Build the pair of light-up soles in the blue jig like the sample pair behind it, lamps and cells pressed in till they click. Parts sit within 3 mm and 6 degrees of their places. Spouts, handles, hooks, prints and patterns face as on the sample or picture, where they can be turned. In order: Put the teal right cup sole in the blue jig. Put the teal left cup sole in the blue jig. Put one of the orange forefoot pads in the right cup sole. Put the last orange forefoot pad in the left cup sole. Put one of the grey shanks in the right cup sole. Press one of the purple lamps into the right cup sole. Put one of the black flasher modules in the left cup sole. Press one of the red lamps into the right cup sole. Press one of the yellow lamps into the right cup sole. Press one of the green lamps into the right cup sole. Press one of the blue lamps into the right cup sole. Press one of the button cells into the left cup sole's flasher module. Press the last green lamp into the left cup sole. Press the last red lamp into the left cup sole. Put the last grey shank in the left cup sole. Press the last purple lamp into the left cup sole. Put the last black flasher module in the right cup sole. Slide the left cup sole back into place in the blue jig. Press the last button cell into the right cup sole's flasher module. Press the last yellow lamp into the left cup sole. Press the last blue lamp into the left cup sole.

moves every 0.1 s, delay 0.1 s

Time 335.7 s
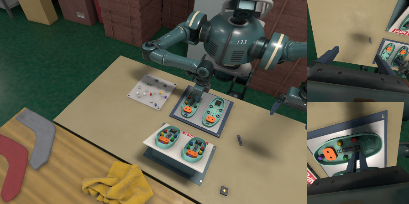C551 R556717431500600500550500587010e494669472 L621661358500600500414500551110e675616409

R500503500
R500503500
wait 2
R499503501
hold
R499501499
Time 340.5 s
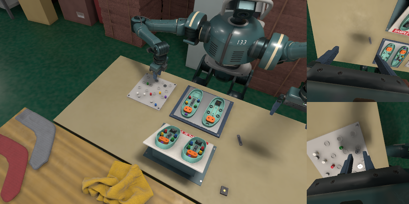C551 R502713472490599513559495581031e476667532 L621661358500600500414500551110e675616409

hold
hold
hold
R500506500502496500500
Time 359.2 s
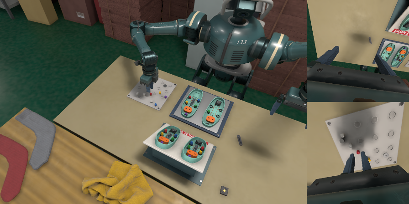C551 R492713446500600500549500587020e475666519 L621661358500600500414500551110e675616409

hold
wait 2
R500505499
R500511500
R501516500
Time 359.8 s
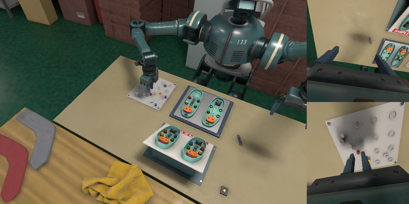C551 R492714446500600500549500587020e475666519 L621661358500600500414500551110e675616409

R501516500
R500512500500500499500
R500507500
R500503500
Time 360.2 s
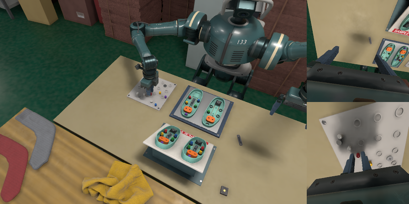C551 R492720446500600500549500587020e475668519 L621661358500600500414500551110e675616409

R500501500
hold
R500500500500500500480
R500500500
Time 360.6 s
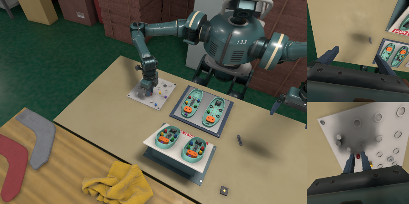C551 R492720446500600500549500587020e475669519 L621661358500600500414500551110e675616409

hold
hold
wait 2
R500493500
R501483499
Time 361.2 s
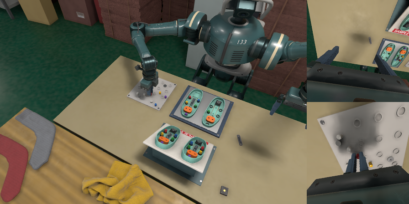C551 R492720446500600500549500587010e475669519 L621661358500600500414500551110e675616409

R510470496
R522463493
R540469487
R554481482e506489462
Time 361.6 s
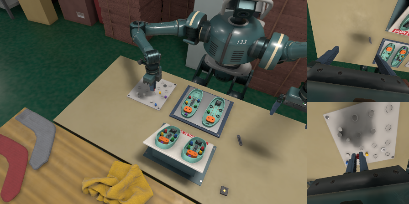C551 R498708444500600500550500587010e476665516 L621661358500600500414500551110e675616409

R561492480e510491454
R563497480e513492453
R563499480500500500500e518496449
R563500479e523498447
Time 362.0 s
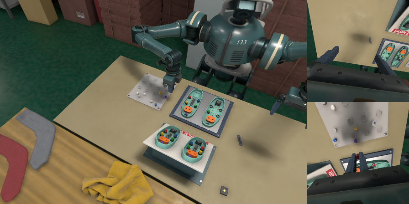C551 R523705436500600500549500587010e479661498 L621661358500600500414500551110e675616409

R563501479e527496449
R563501479
R563500479
R563499479
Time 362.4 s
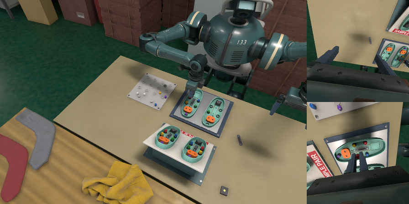C551 R549705427500600501549500587010e491660477 L621661358500600500414500551110e675616409

R562502480
R560506480
R552513483
R540518487
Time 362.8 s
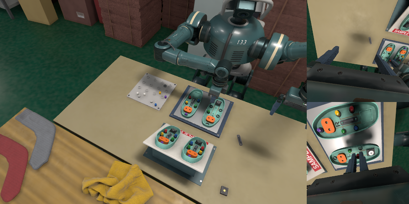C551 R575706419500600501549499587010e509659459 L621661358500600500414500551110e675616409

R522520493
R509518497
R501512499
R500506500
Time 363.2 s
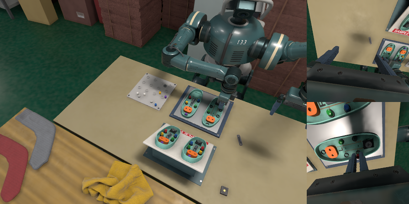C551 R583714416500600500549500587010e518662453 L621661358500600500414500551110e675616409

hold
hold
hold
R500503500500501500500
R500506499
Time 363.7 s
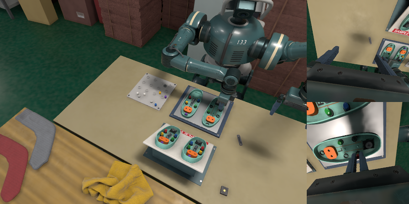C551 R583715416500600500549500587010e518663453 L621661358500600500414500551110e675616409

R500508499
R500507500
hold
R500504501
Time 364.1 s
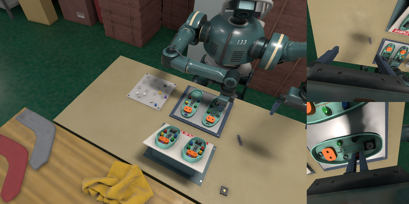C551 R583717416500600500550500586010e518664453 L621661358500600500414500551110e675616409

hold
hold
R500501500
R500498500500500500500
R500497501
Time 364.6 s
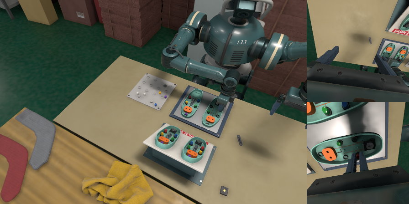C551 R583717416500600500550500587010e518664453 L621661358500600500414500551110e675616409

R500498501500500500500
R500501500
R500504500
R500505500
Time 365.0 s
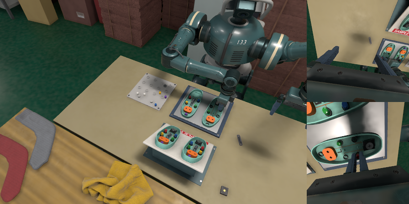C551 R583717416500600500550500586010e518664453 L621661358500600500414500551110e675616409

hold
R500502500
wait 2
R500507500
R500513500
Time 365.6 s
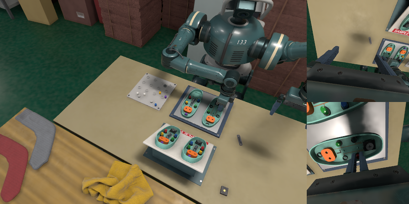C551 R583718416500600500550500587010e518665453 L621661358500600500414500551110e675616409

R500514500
hold
hold
hold
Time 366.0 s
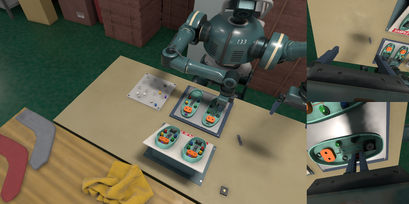C551 R583719416501600499550501587010e518665453 L621661358500600500414500551110e675616409

R499506500
R499500500501500501510
R499499500501500501505
R500497500
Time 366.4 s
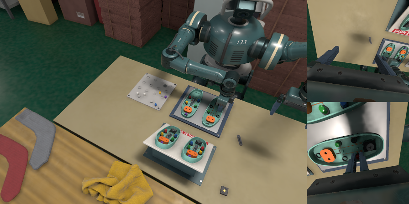C551 R583719416500600500550500587015e518665453 L621661358500600500414500551110e675616409

R501492500499500499500
R500485501
R492474505
R482466512
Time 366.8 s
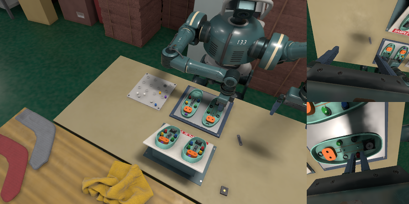C551 R583716416501600499550500587015e518664453 L621661358500600500414500551110e675616409

R467470523
R456479531
R450489535
R449494537
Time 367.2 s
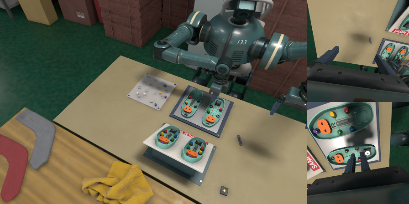C551 R571704424501600499550501587015e506658461 L621661358500600500414500551110e675616409

R448497538
R447497537
R447497537
R448497537
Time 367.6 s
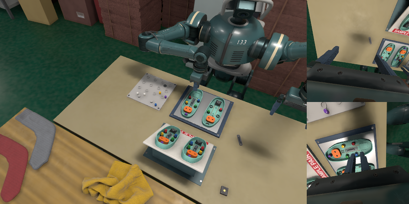C551 R550702440501600498550501586015e488659481 L621661358500600500414500551110e675616409

R448497537
R448497537502500500500
R448497537e488503569
R448497536e495502568
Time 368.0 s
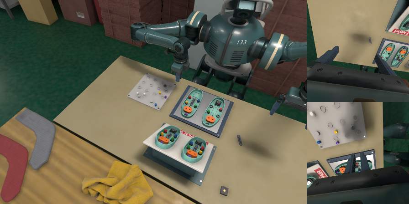C551 R528701455501600499550501586015e477662508 L621661358500600500414500551110e675616409

R448497536e501502568
R450497535
R456497531500500501500
R464498525
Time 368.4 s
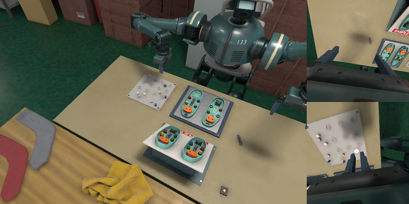C551 R507699470501600500550500587015e477663536 L621661358500600500414500551110e675616409

R474498518
R483499512
R491499506
R496500502
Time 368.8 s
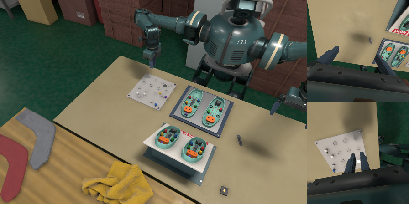C551 R495698478500600500550500587015e480664549 L621661358500600500414500551110e675616409

hold
hold
R500500500
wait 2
L501499500
L504498499500498500500
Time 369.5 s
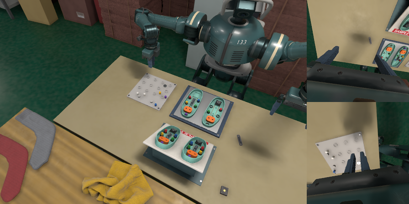C551 R494698479500600500550500587015e480664550 L621661358500600500414500551110e675616409

L508497499499496501500
L513496498499494502500
L517494498499492503500
L521493498498489503500
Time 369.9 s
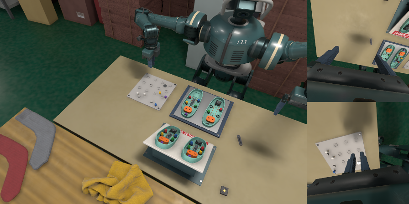C551 R494698479500600500550500587015e480664550 L625659357498600499411499546110e678616410

L525493498498487503500e519500512
L528493498498486504500e521501513
L530494499499485506500e525505514
L532496500499483507500e528509514
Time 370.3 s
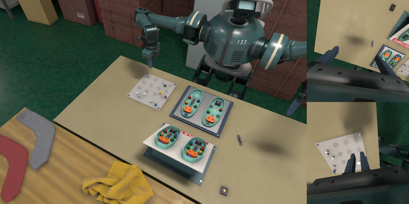C551 R494698479500600500550500586015e480664550 L636656356493600495404494528110e686617414

L534498501500482507500e529512514
L533500503501481508500e530515514
L532504504502481509500e530518514
L529507504503481511500e529522514
